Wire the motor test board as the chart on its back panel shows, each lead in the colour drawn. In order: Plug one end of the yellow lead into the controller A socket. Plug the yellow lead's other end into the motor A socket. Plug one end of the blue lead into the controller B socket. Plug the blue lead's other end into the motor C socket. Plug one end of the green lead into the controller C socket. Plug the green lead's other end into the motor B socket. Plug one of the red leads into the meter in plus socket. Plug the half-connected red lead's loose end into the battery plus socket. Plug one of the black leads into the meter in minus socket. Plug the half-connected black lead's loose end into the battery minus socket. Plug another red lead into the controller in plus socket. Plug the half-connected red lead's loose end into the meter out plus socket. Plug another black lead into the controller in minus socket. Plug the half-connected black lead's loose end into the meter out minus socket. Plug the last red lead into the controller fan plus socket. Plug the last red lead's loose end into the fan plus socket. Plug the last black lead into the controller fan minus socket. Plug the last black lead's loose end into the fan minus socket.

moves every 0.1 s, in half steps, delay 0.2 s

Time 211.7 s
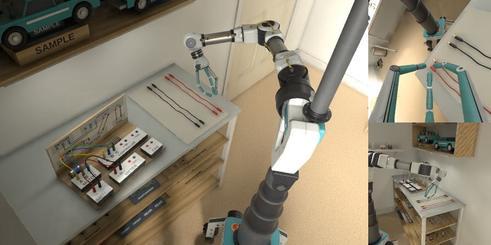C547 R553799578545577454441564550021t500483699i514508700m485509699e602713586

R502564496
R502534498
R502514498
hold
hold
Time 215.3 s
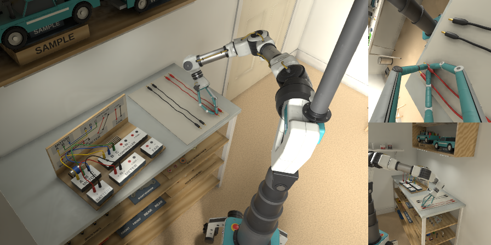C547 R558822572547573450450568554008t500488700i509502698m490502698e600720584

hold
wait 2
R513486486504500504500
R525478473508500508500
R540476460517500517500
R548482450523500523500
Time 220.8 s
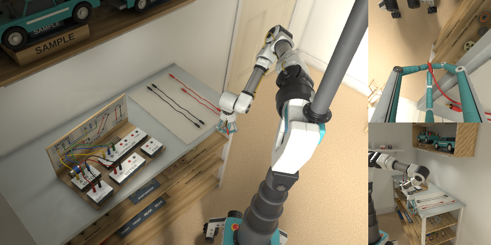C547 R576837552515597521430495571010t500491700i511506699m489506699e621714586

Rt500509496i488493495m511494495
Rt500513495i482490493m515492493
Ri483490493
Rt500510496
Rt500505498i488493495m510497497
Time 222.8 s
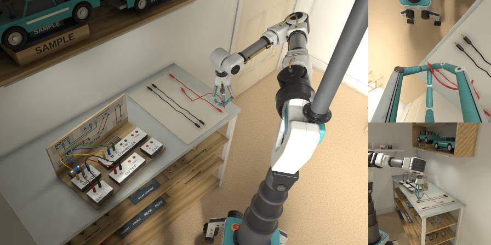C547 R563792565513599506416508554006t500494698i511505699m491505699e640695584

R446384552496472512500
R440384542494472508500t500504499i486495495
R435384525492470506500
R430386503494468506500
R425388479498464506500
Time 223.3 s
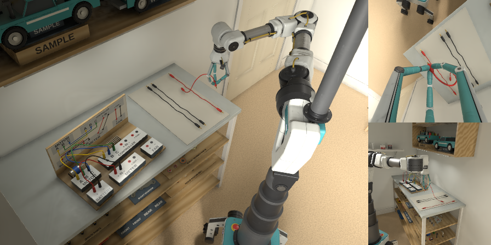C547 R551767577501600505406499535006t500494698i511505699m491506699e640694584

R424396457502464506500
R422406435506464506500
R425416421506466508500i485495494m510496496
R425424411508466508500e396506506
R428432403506466508500e392500502
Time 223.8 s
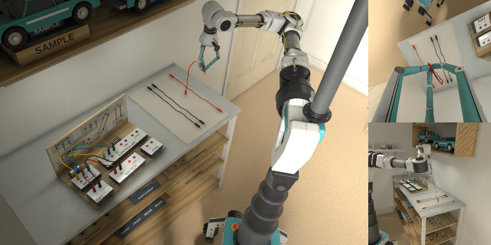C547 R534746570496600504401495510006t500494698i511505699m491506699e621698587

R426438397506466506500
R428448393504466506500
R428456389504466506500e389492484
R430466385504468506500
R433476381502468506500
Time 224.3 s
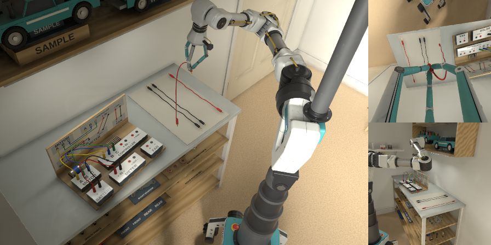C547 R517732550489599506402490484006t500494698i510506699m491505699e595698586

R437484377502468504500
R443490376500468504500
R451494372500470504500
R461498368500470504500
R469500365500470502500
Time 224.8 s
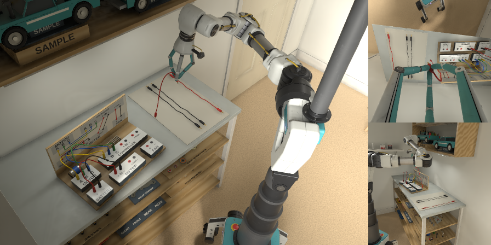C547 R503729525485599505409488461006t500494698i510506699m491505699e570697577

R477502363498470502500
R483502361498472502500t501503499i484494494m511498496e454418458
R491504362498472502500
R499502364498472502500t501504499m512497496
R505506360498472500500t501505499i482493493m514496495
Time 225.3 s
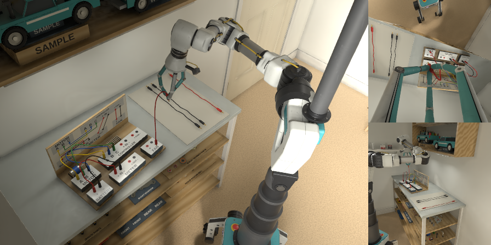C547 R496729496483599501419487443006t500494699i510506699m491505699e553688566

R501512362498472500500t501503499i484495494m512498496
R503520364500472498500
R505538372500470498500
R505560382502468496500i484494494
R504586404504468496500e454542442
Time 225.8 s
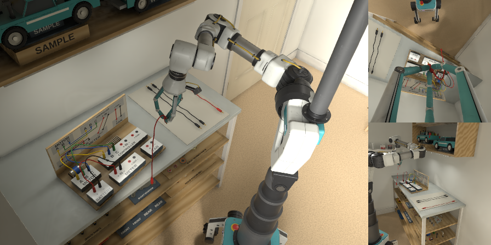C547 R496732467484599498433487427006t500494699i510506699m491505699e537685549

R503608428506470494500e464550455
R502622456506474492500
R501630480508476492500
R494632502508478492500
R487632518508480494500
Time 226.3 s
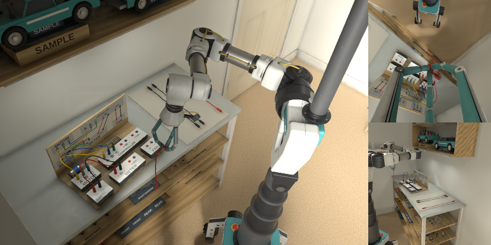C547 R496756450490599499451494413006t500494699i510506699m491505699e529696538

R475622533504482496500
R458610552500484500500
R439588570496486504500
R425566583492488508500e548546564
R416542591488492510500e551536566
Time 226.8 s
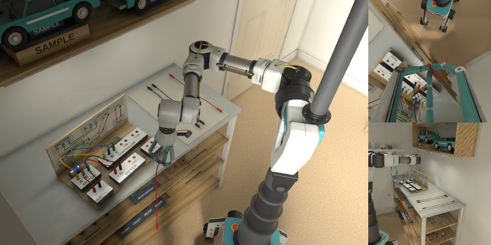C547 R491780457493600501462498407006t500494699i510506699m491505699e532710542

R412528597486494511500
R408518598483496513500
R408516598483496513500i484494493
R406512598483496513500
R406514598484496511500
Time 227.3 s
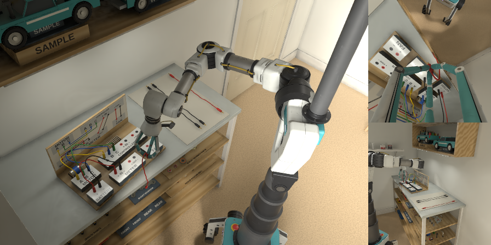C547 R472789476486599490468486406006t500494699i510506699m491505699e542716554

R408514598484496511500
R410518597484496511500e514508513
R418526589488496512500
R429538573492498510500
R448548554496498506500i484495494
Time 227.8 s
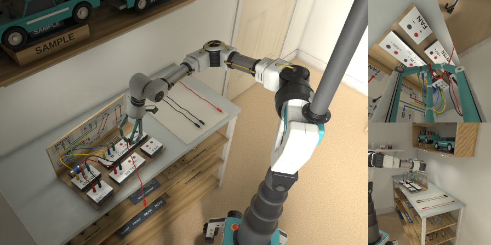C547 R452792497480595477473472408006t500494699i510505699m491505699e547718558

R465550535498500504500
R481538519
R492520510
hold
hold
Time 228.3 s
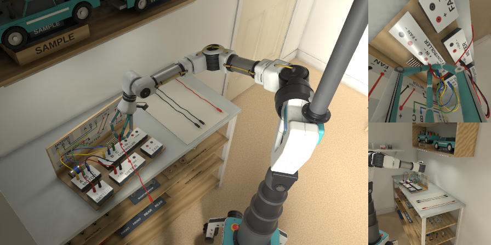C547 R442802507477594474475468409006t500494699i510506699m491505699e546723556

hold
hold
hold
hold
Rm513498496
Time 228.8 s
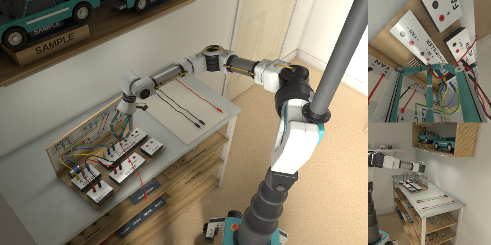C547 R441802508476594474475468409006t500494699i510505699m491505699e546723556

hold
R502496496
hold
Rm513497495
hold
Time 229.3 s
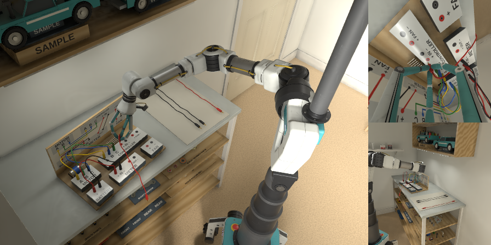C547 R441802507476594474475468409006t500494699i510505699m491506699e546723556

hold
hold
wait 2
R508506500498500498500
R512512504494500496500
R510516504
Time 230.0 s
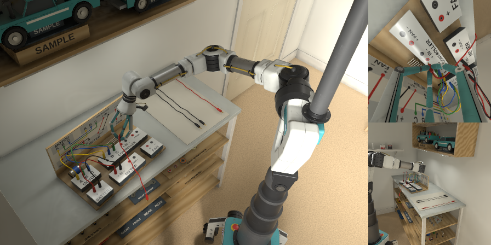C547 R441802507476594474475468409006t500494699i510505699m491506699e546723556

R502510500
R498508496i484496494
R496506494
R498508496
R500508496
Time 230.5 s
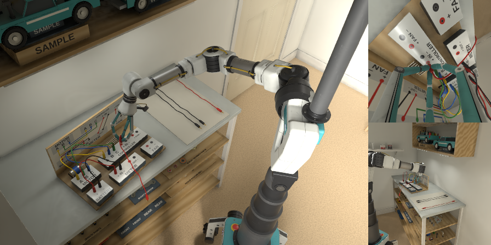C547 R442805508478593472474466409006t500494699i510506699m491506699e546724555

hold
Ri485496494
Rt501504499i483495494m515496495
Rt501505499i481493493m516495494
Rt501506498i480493492m518494493
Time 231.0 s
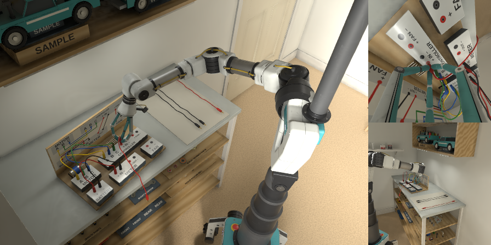C547 R442806507478593472474466409006t500494698i510506698m491506699e545725555

Ri481493492
R502500496506500494500i482494493
R498500494517500487500
R496498492527500479500
R494498492531500475500
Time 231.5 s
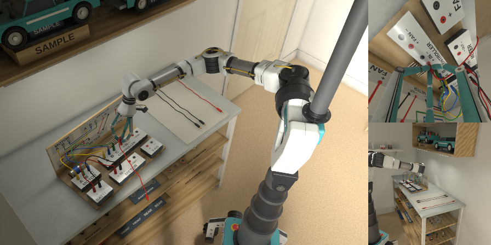C547 R442807508480595474473470409005t500495698i510506699m491506698e544724553

R494500492533500475500
R494500492535500475500
R496504494529500479500m518495493
R500508496521500487500i481494493m517495494
R504512500
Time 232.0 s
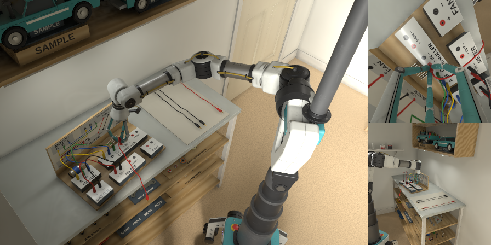C547 R441806507497600496470495405005t500495698i510506698m491506698e531720537

R506516502
R506518504t501504499
Rt501504499
Rt501504499i481494493
Rt501504499
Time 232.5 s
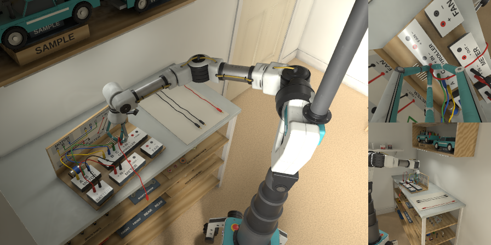C547 R441807507499600500471500404005t500495698i510506698m491505698e529720534

Rm518496494
hold
Rt501507497i475491489m521495491
R504512500t501512495i471489487m527492489e498500496
R506518500t501512495i470488486m527492488
R506522500i473490488
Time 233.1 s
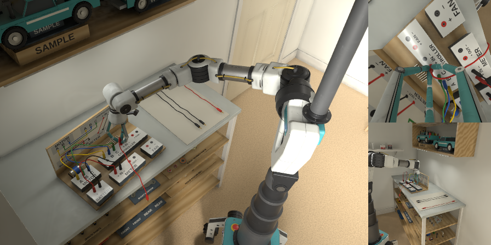C547 R442808508500600500470500404004t500496698i509506698m491505698e529720534

R506526500t501511496m527492489
R506530500t501511496
R506534500t500515493i477486490m523487490
hold
hold
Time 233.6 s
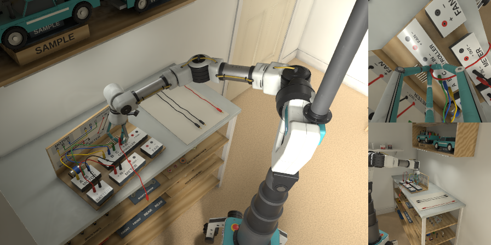C547 R442810508499600500470500404003t500497697i509505697m491504697e529721534

Rt500513495
Ri479491491
Rt500492504i500503503m501504503
hold
R504496494t500486502i508507502m493508502
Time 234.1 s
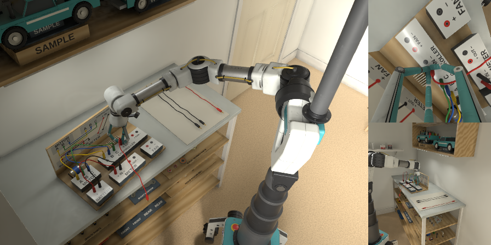C547 R442813509500600500470500404000t500497697i507501697m493500697e529722533

R504488498t500484501i513511501m488511501
R506468504500502500500t500483501i517513501m484514501
R512438510500504500500t500489500m488511500
R525422521504514502500t500496500i503502500m496503500
R543420532506526504500t500501500i498498500m501499500
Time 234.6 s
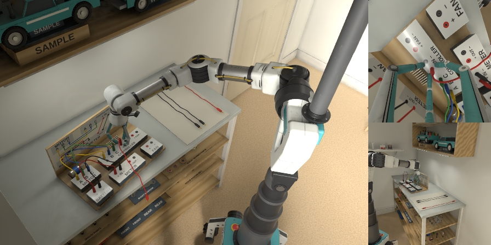C547 R443808509500600501469500405039t500475700i523514700m477514699e530720536

R559434520508538504500m503497500e539466572
R568452489508544506500t500501500
R574470453508546506500
R577482427508546508500
R575486417510546508500
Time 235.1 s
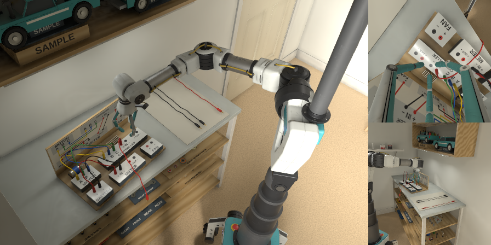C547 R454796511496600506446503416036t500476700i521512700m479512699e538714549

R575488415510546508500
R575488413508546508500
R575488413508546508500
R573490413508546508500e485508477
R569492413508546510500
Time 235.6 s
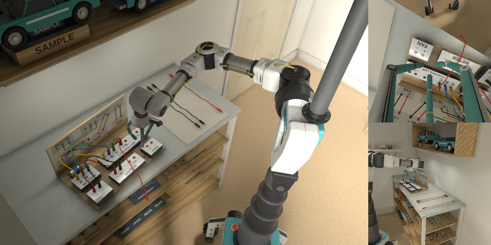C547 R470793493493599514421503439036t500476700i521512700m479512699e538716549

R562500410508546510500
R554508410508546512500
R544518408506546512500
R532526405505546514500
R524532403505546516500e463522414
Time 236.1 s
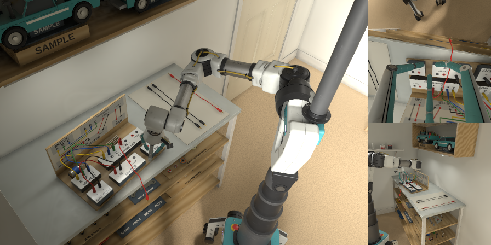C547 R482794475491597523405499468036t500476700i521512700m479512699e532720539

R520536401507544518500e462506408
R516538403505544518500e464506403
R516542403505544518500e468502401
R514548408505544518500e474508401
R511556416505544518500e482518401
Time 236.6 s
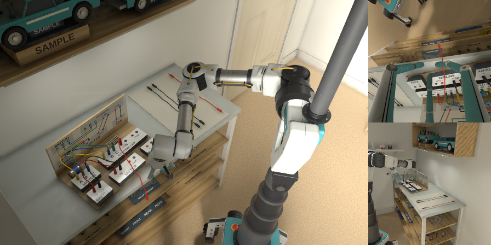C547 R486803453488594531401486504036t500476700i521512700m479512699e524723519

R507568428505544520500
R504580442503542520500
R500596456503542522500
R495610468503542522500
R491620480503540522500e527572435
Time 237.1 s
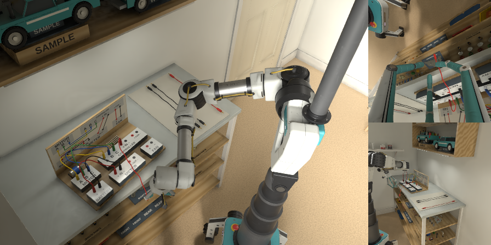C547 R486817441486591539409473531036t500476700i521512700m479512699e522731499

R488624490503538522500e530568439
R488612498503532520500
R492590500503524516500
R494558500502516512500
hold
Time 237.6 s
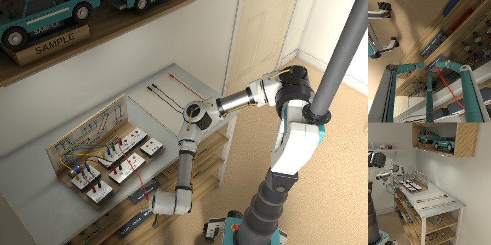C547 R484842439485588545425460553036t500476700i521512700m479512699e528745486

hold
R500500498
hold
hold
hold
hold
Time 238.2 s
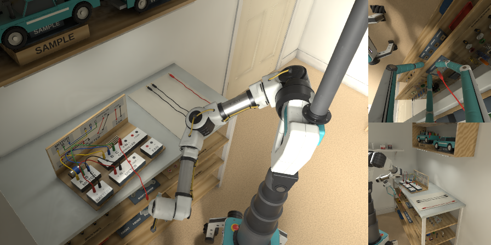C547 R483845439484587546428458555036t500476700i521512700m479512699e530748484

R497498518496500494500t500501500i499499500
R489498538490502490500
R473496565489504486500
R461496579487504483500e487480568
R455496572490502488500
R458496554
R473496529
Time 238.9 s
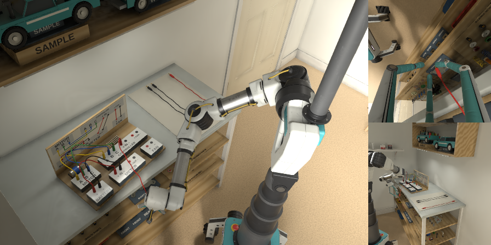C547 R479846450492591540426468559034t500477699i520511700m479512699e528745495

hold
hold
hold
hold
hold
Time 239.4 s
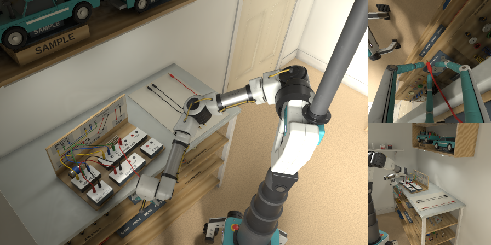C547 R474845455494592539426470560034t500477699i520511700m479512699e528744497

hold
Rt500505500i495498500m504498500
R502500498
Rt500505500i495498500m504498500
Rt500505500i496497500m504498500
Rt500505500i496497500m504498500
Rt500505500i496497500m504498500
Rt500505500i496497500m504497500
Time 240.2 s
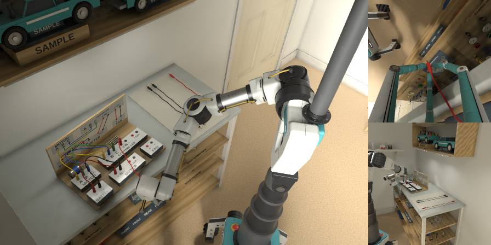C547 R474846455494592539426470560020t500484699i514508700m485509699e528744497

Rt500505500i496498500m504497500
Rt500505500i495498500m504498500
Rt500501500i498499500m501499500
Rt500505498i493495497m507496497
Rt500510496i487492494m514492494
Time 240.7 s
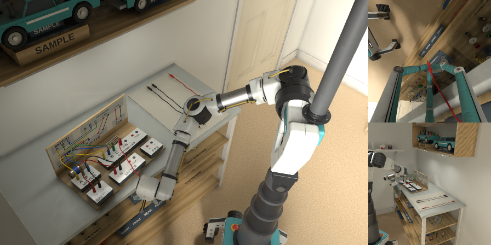C547 R474846455494592539426470560010t500491700i509506700m488507700e528744497

Rt500513495i483490492m517490493
Rt500512495
Ri484492493
hold
hold
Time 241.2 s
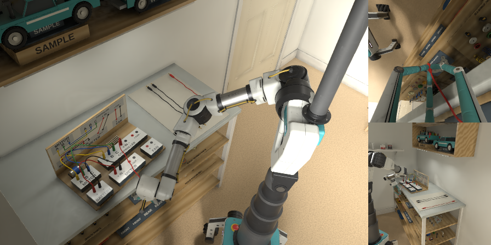C547 R474846455494592539426470560006t500492699i508504699m490506699e528744497

Rt500510496
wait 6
R510486488
R521470479500498500500
R525440477498490500500
R521412485498480500500e482456541
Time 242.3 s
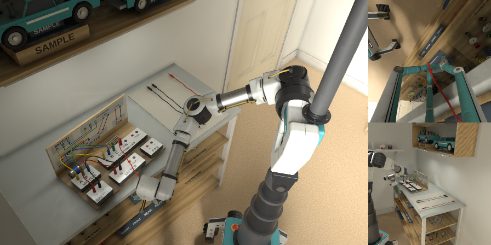C547 R475845454494592539426470560006t500492698i508504699m490506699e528744497

R512388496498470500500e478438555
R506376502498466500500i483493492m516491493e480428559
R504370506498464500500e484426561
R502370508498464498500t500508497i486494494m514493494e488424560
R502370510498462498500t500507498i488495495m513493495e490424558
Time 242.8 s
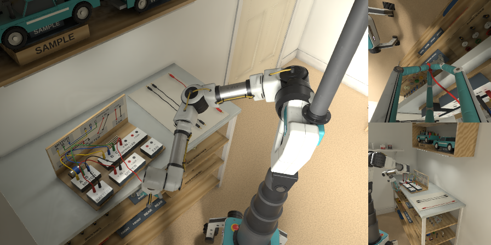C547 R478825452487593535416471546006t500492698i508504699m490506699e524732509

R500372512496462498500t500508497i486494494m514493494e496424560
R491380520496460498500t500506498i488495495m512494495e502428562
R483392531496458500500i488495496e507432564
R468416547498458500500
R456440560496458500500
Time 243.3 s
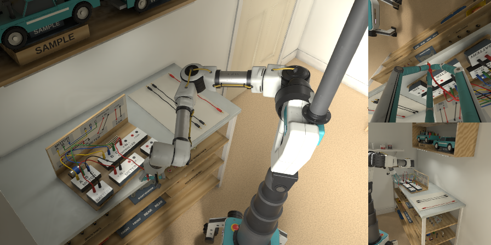C547 R476798455478594527406472521007t500492699i508505699m490506699e523716522

R441466578496458498500
R433488587496456498500
R430508591498460500500
R433524585498464502500
R447542566498474502500e526512541
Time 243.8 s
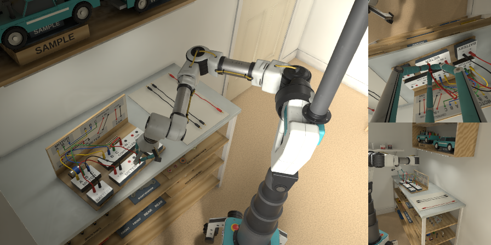C547 R465789470472595516404473491007t500492699i508505699m490506699e530710539

R462554545498484500500
R477556525
R487550514
R494532506
hold
